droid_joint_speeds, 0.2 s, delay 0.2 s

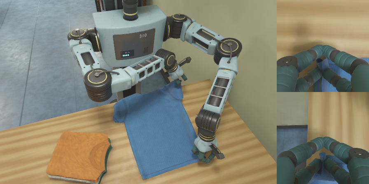R joints 91 -2 -94 110 -105 53 -62, 252 221 949, -2 58 -82, 100 0 -3, 0, tips 19 -4 131, 19 5 133, -19 7 132, -19 -8 133. L joints 94 28 -112 76 -103 60 -35, 631 166 857, 38 6 -92, 0 -100 -7, 0, tips 19 4 131, 19 -5 133, -19 -8 129, -19 7 128. Torso joints 660. Base. Camera 711 -173 1567, -57 19 -80, 30 95 1

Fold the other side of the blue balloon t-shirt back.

[-0.02, 0.42, 0.02, 0.37, 0.05, -0.03, -0.05, 1.00, 0.000, 0.000, 0.000, 0.000, 0.000, 0.000, 0.000, 0.000, 0.000, 0.000, 0.000, 0.000, 0.02, -0.15, -0.04, -0.04, -0.07, 0.11, 0.10, 1.00, 0.000, 0.000, 0.000, 0.000, 0.000, 0.000, 0.000, 0.000, 0.000, 0.000, 0.000, 0.000, 0.000, 0.000, 0.000, 0.00]
